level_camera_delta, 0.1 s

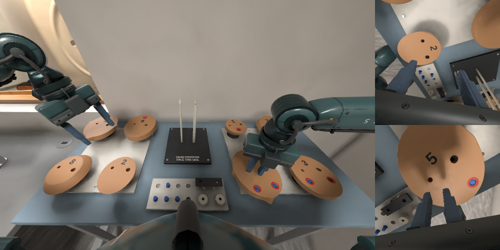R 208 352 206, 0 100 -1, 94 0 -34, 20. L -263 252 272, 25 97 0, 49 -13 86, 70. Base. Head 0 40. Camera 458, 0 64 76, 100 0 0

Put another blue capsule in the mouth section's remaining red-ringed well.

R448500496500500501500 L500500500500500500500 B500500500
